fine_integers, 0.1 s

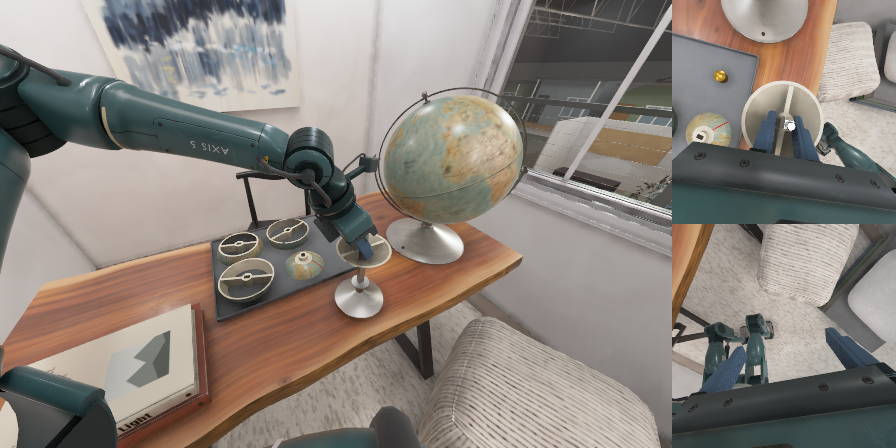R 277 -371 1011, 0 0 -100, 0 -100 0, 110. L 443 37 919, 29 -35 -89, -77 -64 1, 23. Base. Head 12 35. Camera 115 19 1201, 80 17 -57, 21 -98 0
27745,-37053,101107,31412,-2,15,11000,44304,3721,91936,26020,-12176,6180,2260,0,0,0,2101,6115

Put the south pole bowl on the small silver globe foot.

27780,-37068,101092,31415,0,7,11000,44443,3548,88634,25999,-12175,6207,0,-6,-16,0,2096,6114
